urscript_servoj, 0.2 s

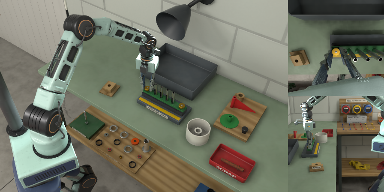R joints -40 46 -27 86 24 53 143, 553 216 892, 1 0 -100, 68 -73 1, 29. Torso joints 353. Base. Camera 45 -849 2025, 29 64 -71, 91 -42 -1
servoj([-0.7031, 0.8090, -0.4693, 1.4978, 0.4147, 0.9298, 2.5018])
rq_move(201)
set_torso([0.353])
set_base([0.000, 0.000, 0.0000])

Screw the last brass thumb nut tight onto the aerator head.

servoj([-0.7110, 0.8134, -0.4852, 1.4961, 0.4290, 0.9350, 2.5614])
rq_move(212)
set_base([0.000, 0.000, -0.0003])
